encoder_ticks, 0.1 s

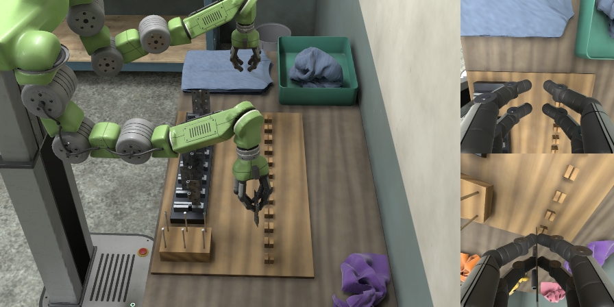R joints 4 12 69 35 37 -136 20, 608 -291 188, 11 -24 -96, 92 38 1, 0, tips 18 -6 146, 18 7 146, -18 6 147, -18 -8 146. L joints 14 13 85 14 119 144 -72, 566 333 217, 0 7 -100, 100 0 0, 15, tips 19 15 147, 18 -15 147, -18 -15 147, -18 15 146. Torso joints 747. Base. Camera 611 -1375 1369, -4 73 -68, 100 5 -2
2092,2180,2830,2444,2471,498,2276,0,18,-6,146,18,7,146,-18,6,147,-18,-8,146,2205,2198,3015,2206,3404,3685,1229,15,19,15,147,18,-15,147,-18,-15,147,-18,15,146,747,0,0,2048

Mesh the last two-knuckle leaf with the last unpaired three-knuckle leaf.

2064,2025,2923,2550,2516,465,2146,0,18,-4,146,18,3,145,-18,2,145,-18,-3,145,2205,2198,3014,2208,3405,3684,1231,15,19,16,147,18,-15,147,-18,-15,147,-18,15,146,747,0,0,2048
